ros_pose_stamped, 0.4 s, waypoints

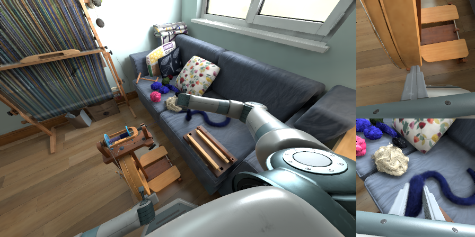R 710 -393 703, 54 -42 -73, -61 -79 0, 31. L 346 85 403, 43 6 -90, 12 -99 -1, 0. Base. Head -26 47. Camera 126 -36 1302, 61 -30 -73, -43 -90 0
right_pose: {position: {x: 0.7095, y: -0.3931, z: 0.7035}, orientation: {x: 0.881, y: -0.302, z: 0.344, w: 0.118}}
right_gripper: {position: 0.0314}
left_pose: {position: {x: 0.3456, y: 0.0852, z: 0.4033}, orientation: {x: -0.973, y: -0.055, z: -0.222, w: 0.018}}
left_gripper: {position: 0.0000}
base: {forward: 0.0000, left: 0.0000, turn_left: 0.000}
head: {pan: -0.450, tilt: 0.820}

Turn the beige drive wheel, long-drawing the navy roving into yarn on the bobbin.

right_pose: {position: {x: 0.7093, y: -0.4028, z: 0.7051}, orientation: {x: 0.881, y: -0.302, z: 0.345, w: 0.118}}
right_gripper: {position: 0.0275}
left_pose: {position: {x: 0.4981, y: 0.1028, z: 0.5801}, orientation: {x: -0.919, y: -0.056, z: -0.390, w: 0.024}}
left_gripper: {position: 0.0002}
base: {forward: 0.0000, left: 0.0001, turn_left: 0.000}
head: {pan: -0.443, tilt: 0.826}
